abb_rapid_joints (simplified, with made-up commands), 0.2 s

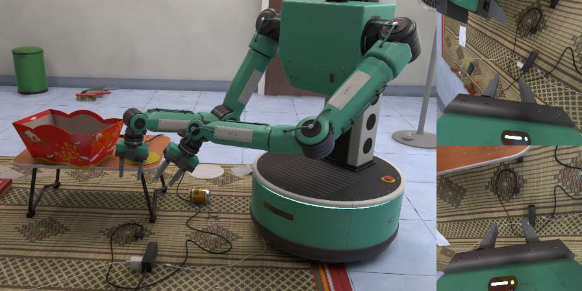R joints 24 10 7 77 3 -95 -57, 632 -397 291, 12 -7 -99, -73 67 -13, 53. L joints 50 -5 -80 68 27 -57 138, 605 -220 330, 45 -36 -82, -72 39 -57, 44. Torso joints 228. Camera 1391 914 968, -63 -70 -35, -75 67 1
T_ROB_R: MoveAbsJ [24.0,9.9,7.1,76.8,3.3,-94.7,-57.0], v10, fine, tool0;
T_ROB_R: g_MoveTo 53.0;
T_ROB_L: MoveAbsJ [50.3,-4.9,-80.5,67.9,27.5,-57.1,137.6], v10, fine, tool0;
T_ROB_L: g_MoveTo 43.7;
Set_torso [227.7];

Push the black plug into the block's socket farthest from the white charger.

T_ROB_R: MoveAbsJ [27.3,8.7,8.2,71.9,2.3,-97.0,-52.5], v100, fine, tool0;
T_ROB_L: MoveAbsJ [50.3,-5.4,-83.4,66.8,23.9,-50.2,135.7], v100, fine, tool0;
